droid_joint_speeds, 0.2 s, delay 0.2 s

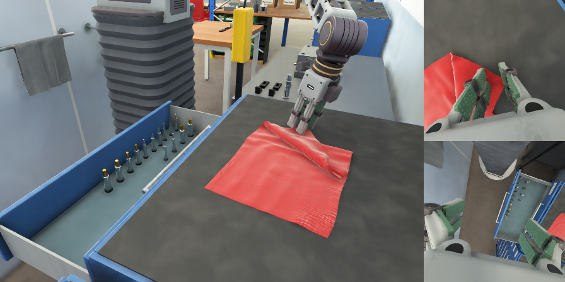R joints 118 13 -81 91 -62 104 -97, 423 75 626, 0 0 -100, 0 100 0, 112. L joints 63 92 -84 70 107 -80 40, 375 749 218, -9 -20 -98, -91 41 0, 28. Torso joints 473. Camera 1079 810 565, -77 -35 -52, -42 91 1

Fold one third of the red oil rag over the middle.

[0.00, 0.00, 0.00, 0.00, 0.00, 0.00, 0.00, 0.00, 0.01, -0.03, 0.02, -0.01, -0.02, -0.01, 0.02, 0.84, 0.000]
